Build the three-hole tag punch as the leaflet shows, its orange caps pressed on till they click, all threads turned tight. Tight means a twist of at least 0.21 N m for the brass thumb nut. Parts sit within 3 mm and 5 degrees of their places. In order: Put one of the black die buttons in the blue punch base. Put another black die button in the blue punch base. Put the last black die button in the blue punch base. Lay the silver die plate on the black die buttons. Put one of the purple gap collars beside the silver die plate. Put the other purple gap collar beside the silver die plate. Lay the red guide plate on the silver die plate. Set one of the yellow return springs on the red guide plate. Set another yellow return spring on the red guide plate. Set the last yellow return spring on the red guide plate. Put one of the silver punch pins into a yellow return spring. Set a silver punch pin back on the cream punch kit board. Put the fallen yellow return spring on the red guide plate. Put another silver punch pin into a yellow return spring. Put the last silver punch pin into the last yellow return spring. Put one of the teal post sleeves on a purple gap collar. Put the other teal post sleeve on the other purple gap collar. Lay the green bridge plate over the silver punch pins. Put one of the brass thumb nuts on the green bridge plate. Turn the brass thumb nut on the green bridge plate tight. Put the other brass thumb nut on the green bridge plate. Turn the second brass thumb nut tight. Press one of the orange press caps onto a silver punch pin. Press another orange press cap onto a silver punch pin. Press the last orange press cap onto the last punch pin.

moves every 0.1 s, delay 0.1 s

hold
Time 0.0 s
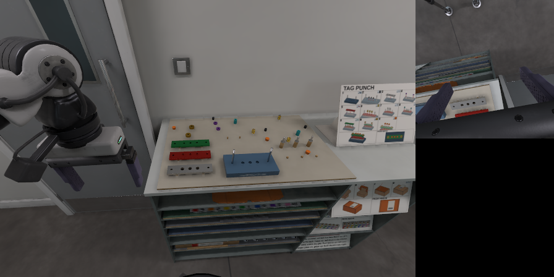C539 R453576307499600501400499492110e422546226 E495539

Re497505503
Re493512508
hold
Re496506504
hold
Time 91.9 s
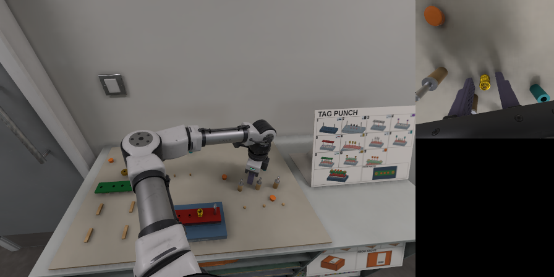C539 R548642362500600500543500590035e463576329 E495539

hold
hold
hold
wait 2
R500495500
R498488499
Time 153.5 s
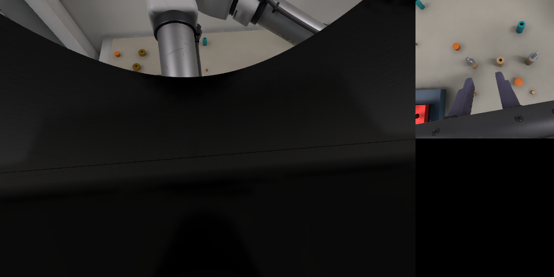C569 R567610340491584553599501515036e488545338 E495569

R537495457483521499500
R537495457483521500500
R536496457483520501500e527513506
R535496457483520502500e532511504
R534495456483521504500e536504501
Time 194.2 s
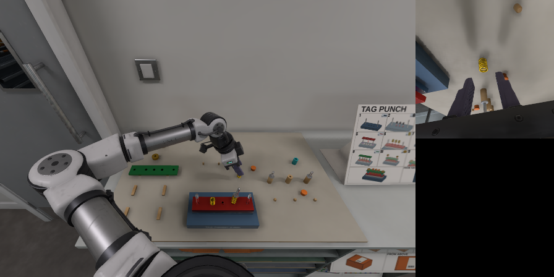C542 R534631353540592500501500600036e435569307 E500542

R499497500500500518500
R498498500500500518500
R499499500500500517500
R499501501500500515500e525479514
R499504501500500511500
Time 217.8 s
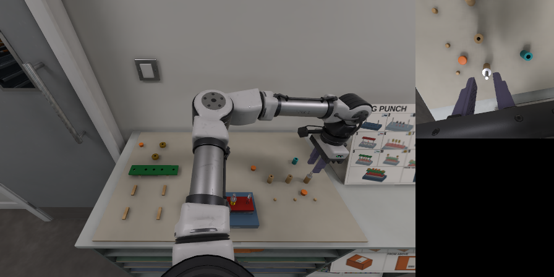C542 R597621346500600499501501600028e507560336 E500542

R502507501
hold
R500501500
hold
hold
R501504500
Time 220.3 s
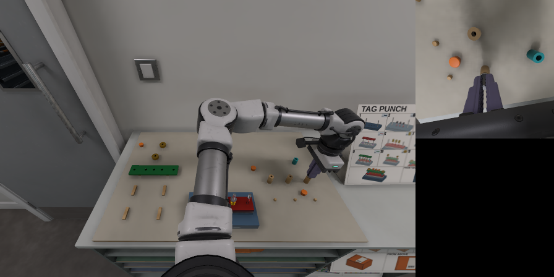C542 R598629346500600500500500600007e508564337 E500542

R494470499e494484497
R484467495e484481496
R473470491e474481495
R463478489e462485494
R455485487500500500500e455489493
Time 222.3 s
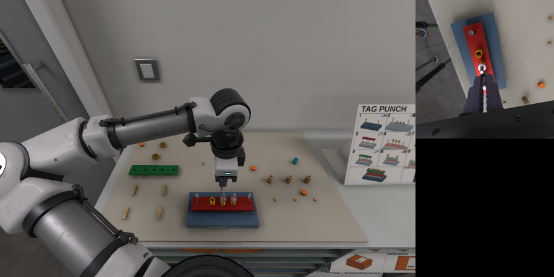C542 R510606319500600500501500600007e425561290 E500542

R488519496
R495514498
R499508500
R500504500
hold
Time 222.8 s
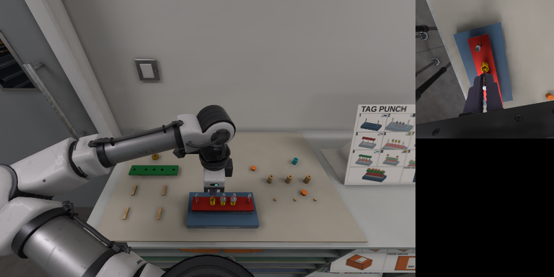C542 R507612318500600500501500600007e423566287 E500542

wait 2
R500500500
R500501500
R500503500
R500504500
R500505500
R500506500
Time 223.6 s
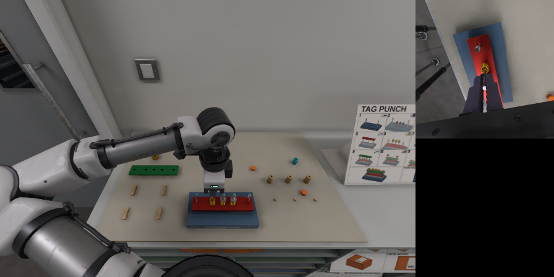C542 R507614318500600500501500600007e422567287 E500542

R500506500
R500505500
R500505500
R500505500
R500505500e498500498
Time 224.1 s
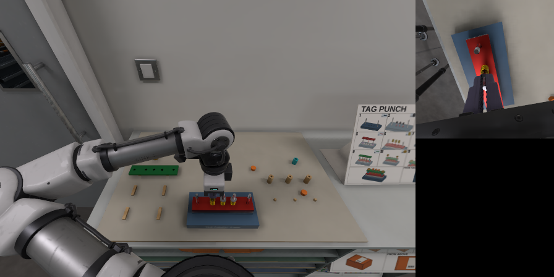C542 R507617318500600500501500600007e422568287 E500542

R500505500e498500498
R500505500e499500499
R500505500
R500505500
R500505500
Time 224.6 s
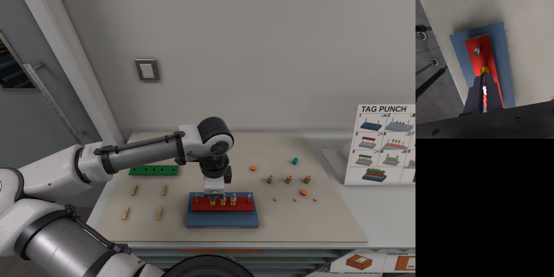C542 R507619318500600500501500600007e422568287 E500542

R500505500
R500506499
hold
R500502500
hold
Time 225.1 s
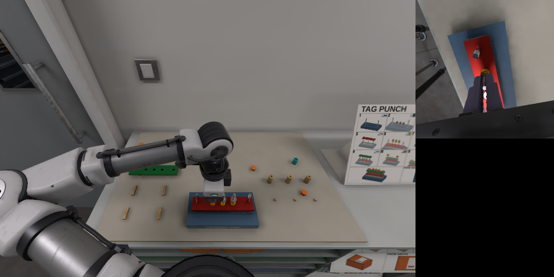C542 R507622318500600500501500600007e422570287 E500542

hold
R501501500500500499512
hold
hold
R500501500500500500500
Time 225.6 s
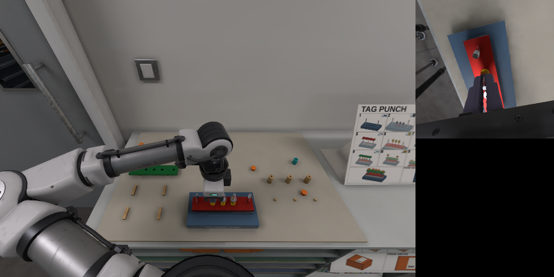C542 R507622318500600500501500600018e422570287 E500542

hold
hold
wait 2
R500494500
R501487501500500500519
R503479502
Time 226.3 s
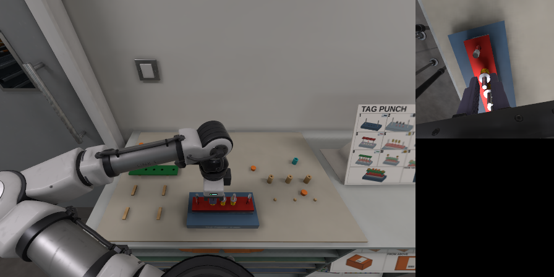C542 R507619318500600500501500600019e422569287 E500542

R507475505
R516478510
R526485516e522481530
R536496521
R543505525
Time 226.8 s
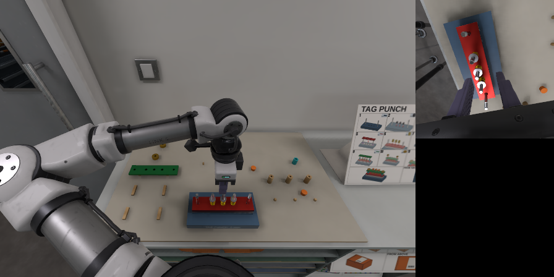C542 R518610324500600500501500600038e431561299 E500542

R546510527500500500500
R546511528e541495541
R546511528
R546510527
R547511527
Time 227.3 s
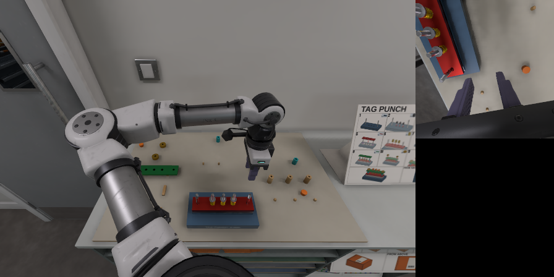C542 R543615339500600500501500600038e454560321 E500542

R547511528501500500500e547503528
R547511528e548502524
R546511528e548505521
R546512528500500500500e547509518
R546512528e549509515
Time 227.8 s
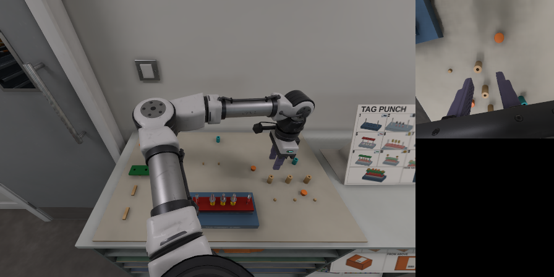C542 R568621353500600499501501600038e479563333 E500542

R547511528e550510512
R546511528e550510509
R542513525501500500500
R536514522
R526514517
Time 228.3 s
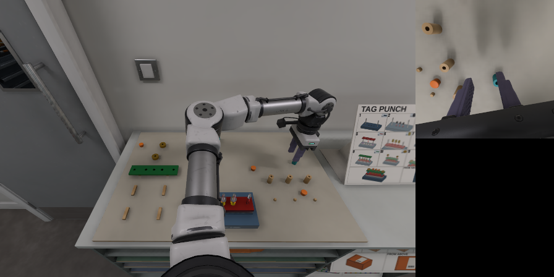C542 R591627366500600499501501600038e505568338 E500542

R517513511
R508511506
R502508503
hold
hold
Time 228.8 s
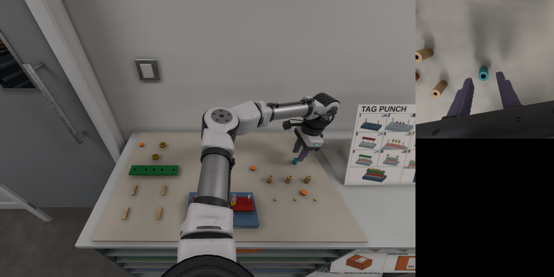C542 R595631369500600500501500600038e511572338 E500542

hold
R500504498
R500509498
R500514498e499502500
R500517499e499504500
R501515499
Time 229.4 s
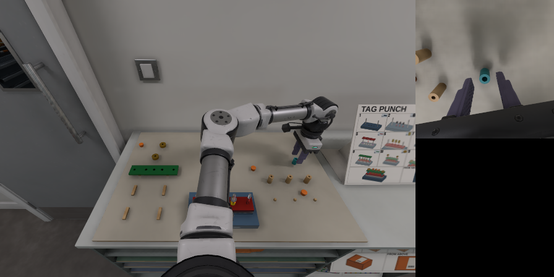C542 R595636369500600500501500600038e510573338 E500542

R500511500
R500506500
R500502500
hold
R500499500500500500462
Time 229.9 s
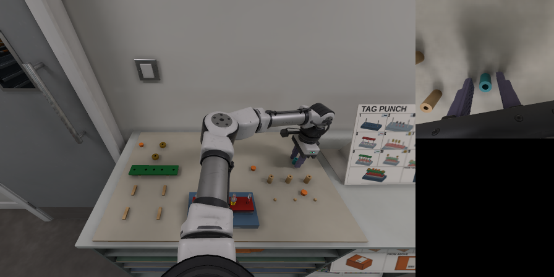C542 R596639369500600500501500600038e511575338 E500542

R500500500
hold
hold
hold
hold
hold
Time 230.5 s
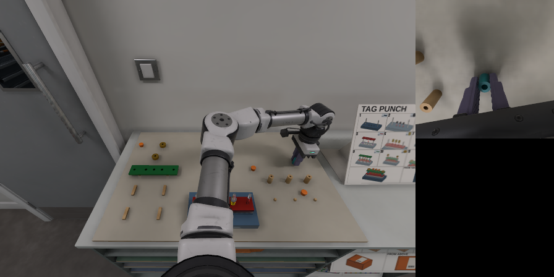C542 R596640369500600500501500600017e511575338 E500542

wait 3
R499495499
R497489498
R491484493
R484481487
R475479480e470485499
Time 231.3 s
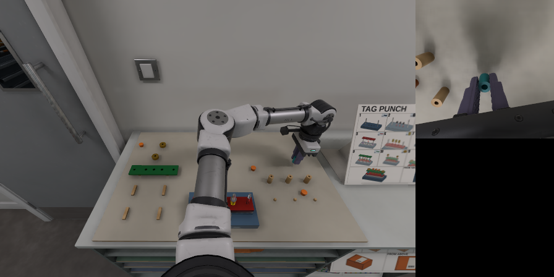C542 R592634366500600500501500600017e505572338 E500542

R469479474e463484497
R464482469e457483494
R463484468
R462484468499500500500
R462484467
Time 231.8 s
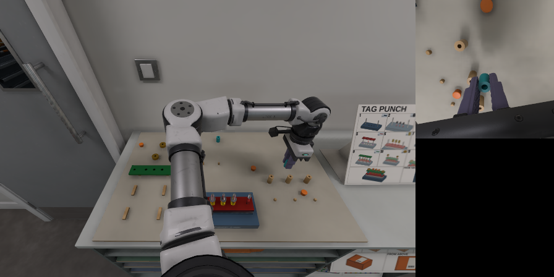C542 R573624350500600501501499600017e484564335 E500542

R461484467e459486485
R461483467
R462483468
R462484468
R462484468
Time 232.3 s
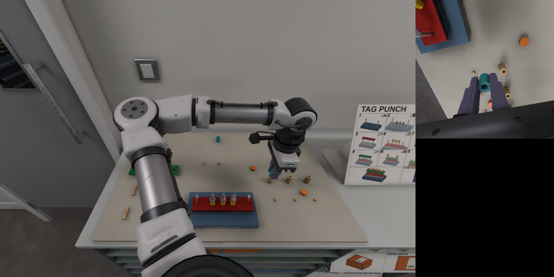C542 R553616333500600501501499600017e462559326 E500542

R463485468e462493475
R466488471e466494475
R470492475499500500500e470499477
R479498482e478502483
R487503488
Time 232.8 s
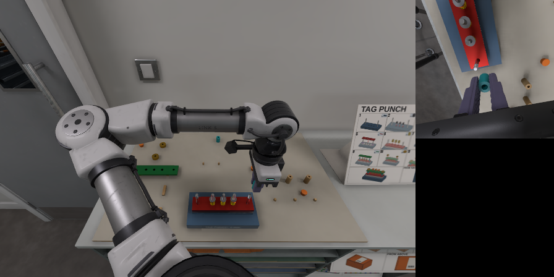C542 R536611319500600500501500600016e446557314 E500542

R494505495
R498505498
R500504500
hold
hold
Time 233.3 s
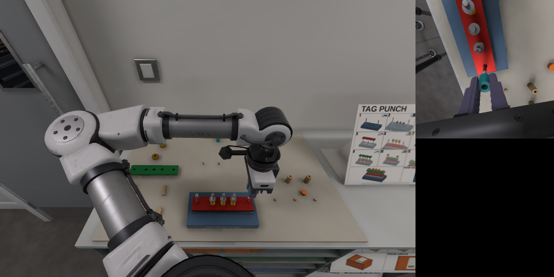C542 R535613318500600500501500600016e444558313 E500542

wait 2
R500501500
R500503500
R500504499
R500505499
R500505500
R500506500
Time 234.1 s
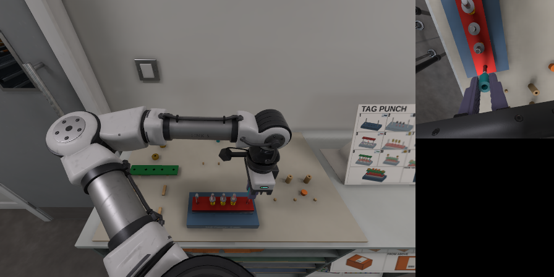C542 R535615318500600500501500600016e444559313 E500542

R500506500
R500506500
R500505500
R500505500
R500505500
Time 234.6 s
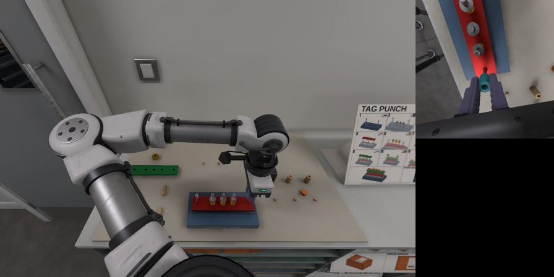C542 R534618318500600500501500600016e444561314 E500542

R500504500
hold
hold
hold
R500506499
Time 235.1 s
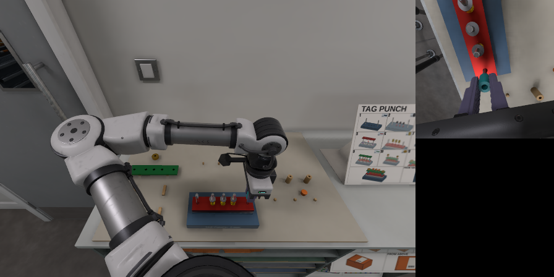C542 R534619318500600500501500600016e444561314 E500542

R500512499
R501516500e500504502
R501517500
R500513500
R500508499
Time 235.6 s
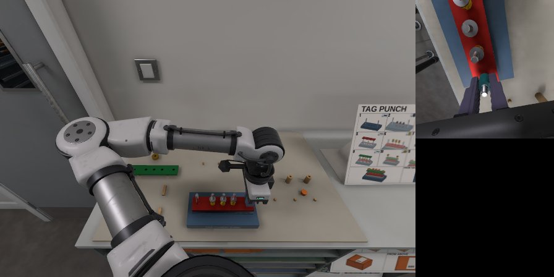C542 R535626318500600500501500600016e444564315 E500542

R500504499
hold
hold
R500500500500500500500
hold
hold
hold
R500500500500500500512
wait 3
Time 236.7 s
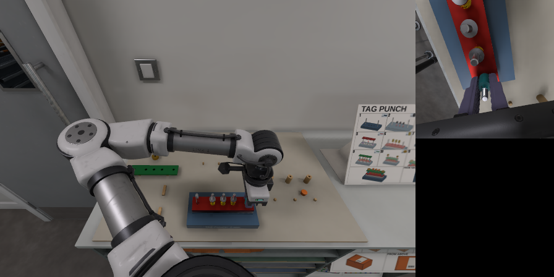C542 R534627318500600500501500600017e444564315 E500542

hold
hold
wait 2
R500495500
R500488500
R500477500
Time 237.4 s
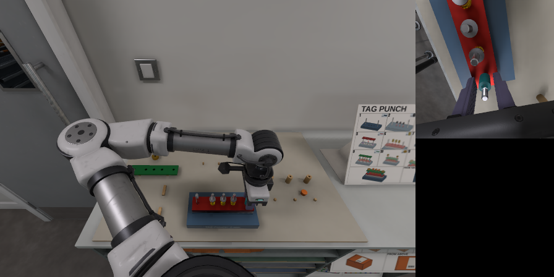C542 R534626318500600500501500600028e444563314 E500542

R500468502500500500510
R499466508
R497470515e499488495
R494482526e498494496
R492494536e498502499
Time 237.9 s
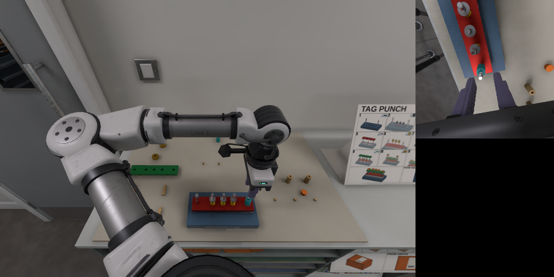C542 R534610322500600500501500600038e443558312 E500542

R491505544e500509503
R490510547e501512505
R489512549500500500500e503511506
R489513550e504511507
R490513550e506510508
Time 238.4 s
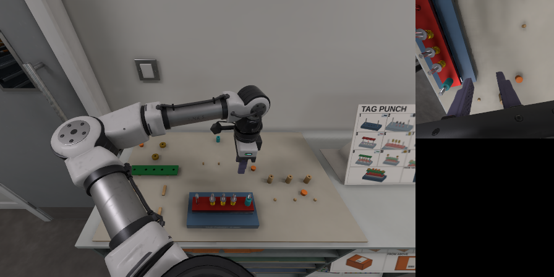C542 R529613346500600499501501600038e444563315 E500542

R490513550e509509510
R489513550e511508511
R489512550e513508512
R490513549e515509513
R490513550e517510514
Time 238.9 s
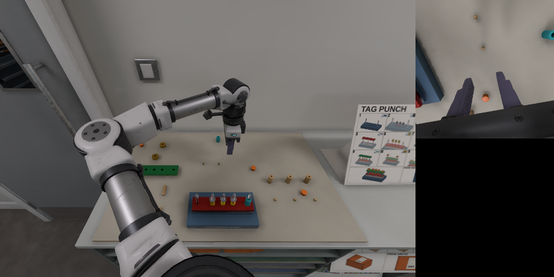C542 R523619373500600499501501600038e451568321 E500542

R490512550e520508515
R490513549e522507515
R491514545
R492514538
R495514528
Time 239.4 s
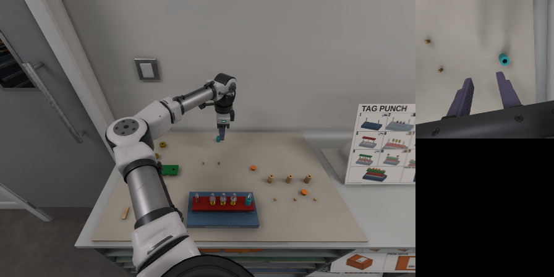C542 R518626397501600499501501600038e462573328 E500542

R497513518
R499511509
R500507503
hold
hold
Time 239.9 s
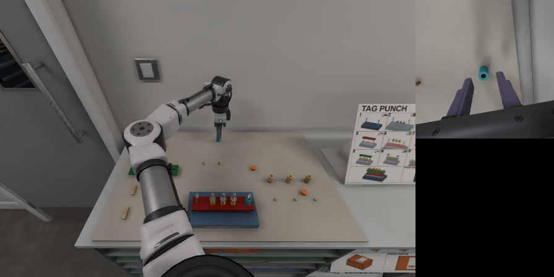C542 R517631404501600500501500600038e464576330 E500542

hold
R500504499
R500508499
R500514499
R500516499
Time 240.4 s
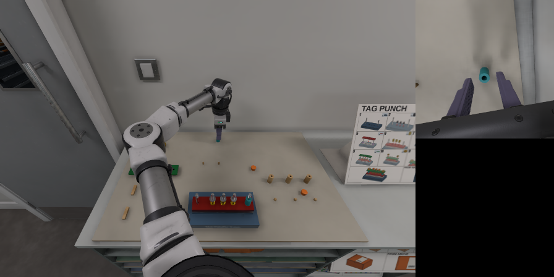C542 R517634404500600500501500600038e464578330 E500542

R500515499e500505501
R500510500e500501500
R500505500
hold
hold
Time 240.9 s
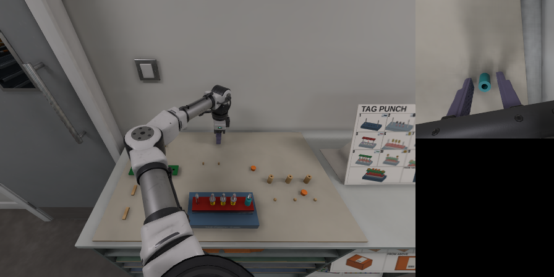C542 R516639404500600500501500600038e464579330 E500542

R501500500500500500462
hold
hold
hold
hold
hold
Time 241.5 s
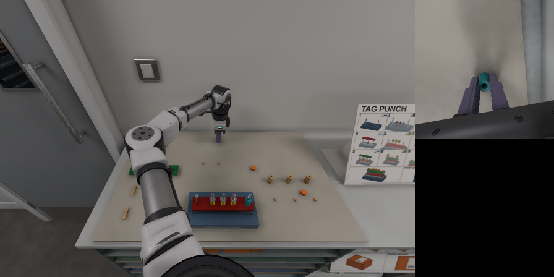C542 R517639404500600500501500600016e464580330 E500542

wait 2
R499495498
R498490495
R497484488
R494480478
R491478465e471485482
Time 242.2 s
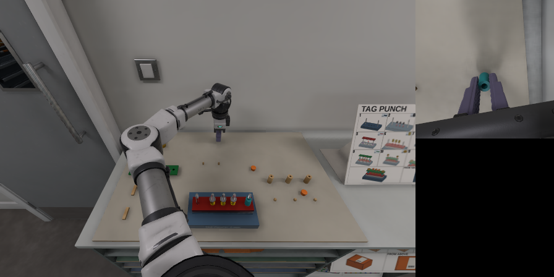C542 R516635400500600500501500600016e459577327 E500542

R489480455
R488482450
R488483448e465491471
R487484447e468489470
R487483446e470488468
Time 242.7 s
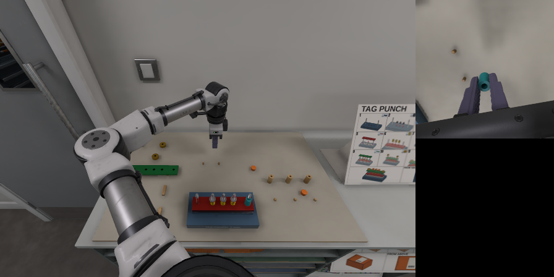C542 R510625375500600501501499600016e440571313 E500542

R487484446e472491467
R488484447e473493466
R488484447e475493465
R487483447e477492463
R487483447e479493462
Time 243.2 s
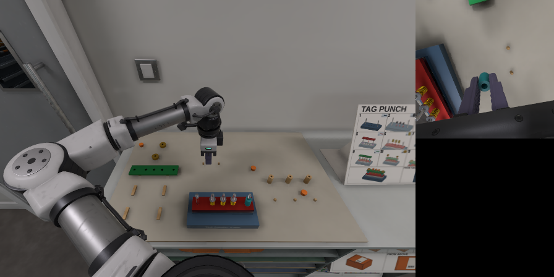C542 R503617347500600501501499600016e427566294 E500542

R488484447e480493460
R489488451e482497462
R490492457e485499465
R492497469
R495502480
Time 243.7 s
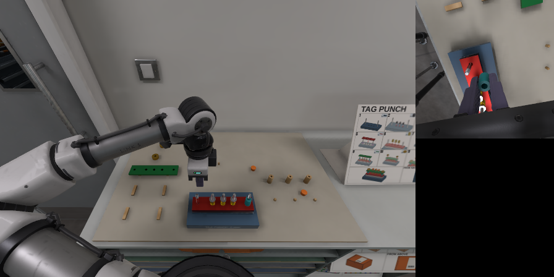C542 R496611322499600501501499600016e418564276 E500542

R498505490
R500506497
R500503500500500499500
R500501500
hold
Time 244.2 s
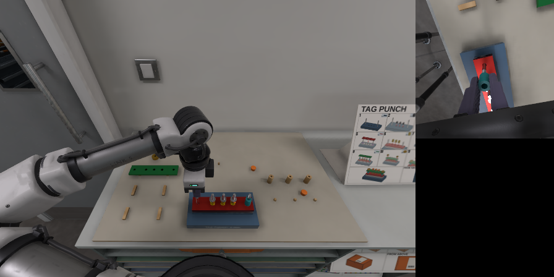C542 R496613318500600500501500600016e417566274 E500542

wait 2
R499501500
R499502500
R500504499
R500505499
R500506500
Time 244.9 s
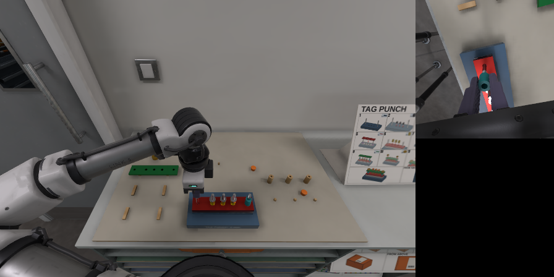C542 R495614318500600500501500600016e417567273 E500542

R500506500
R500506500
R500506500
R500505500
R500505500
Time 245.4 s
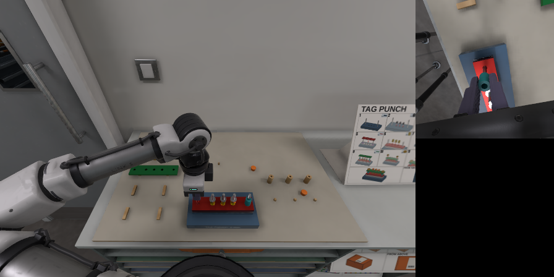C542 R495617318500600500501500600016e417569274 E500542

R500506500
R500506500
hold
hold
hold
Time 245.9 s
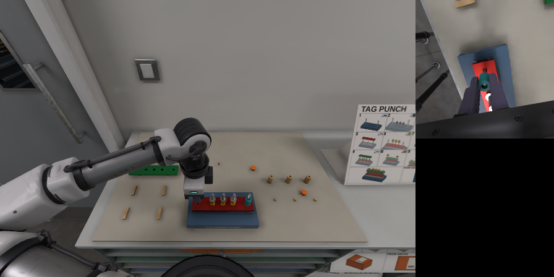C542 R495619318500600500501500600016e417570274 E500542

R501505500
R501511500e500501500
R500516500
R500517500
R500513500
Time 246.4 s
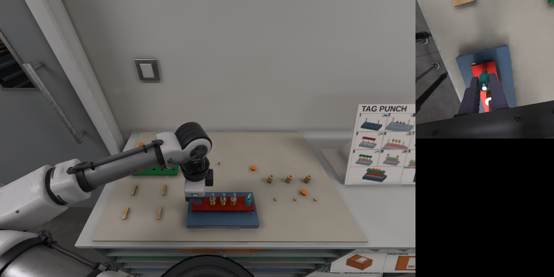C542 R495624318500600500501500600016e416572274 E500542

R500508500
hold
hold
R500500500500500500512
hold
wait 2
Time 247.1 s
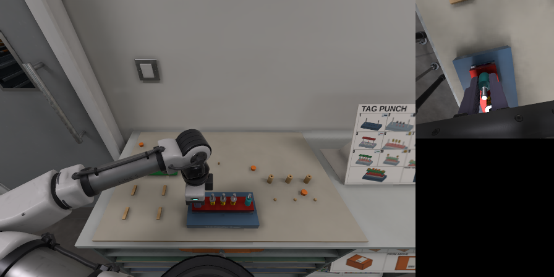C542 R495627318500600500501500600016e416573274 E500542

hold
hold
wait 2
R500494500
R500487500
R499475500
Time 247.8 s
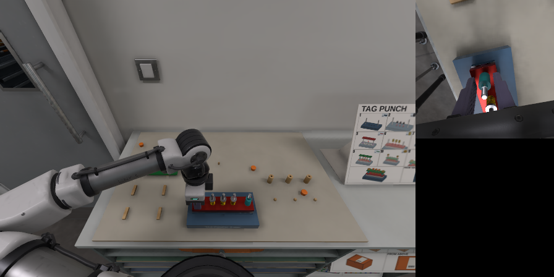C542 R495625318500600500501500600028e416572274 E500542

R498467502500500500536
R493467507e501485497
R486474513e501488495
R476489521e498499492
R469504528e497509493
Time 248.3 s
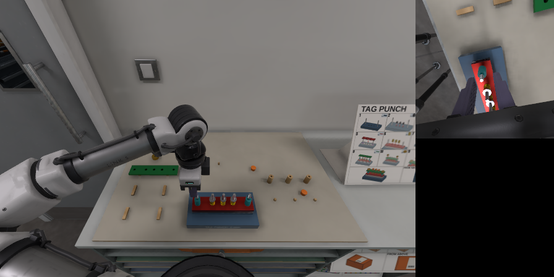C542 R491611322500600500501500600035e416567271 E500542

R464515532e496516494
R462520534e497515496
R461521535
R461522536
R461522536
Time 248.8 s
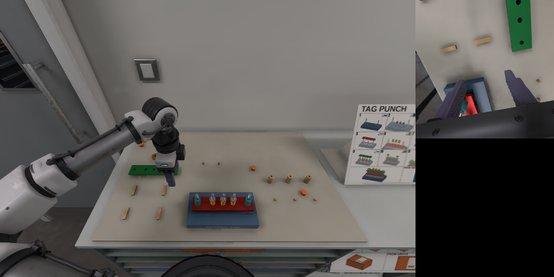C542 R472619340501600499501501600064e415575270 E500542

R461522535
R464522532e502510509
R468522528e502506508
R477520521e502508508
R485517515e501509505
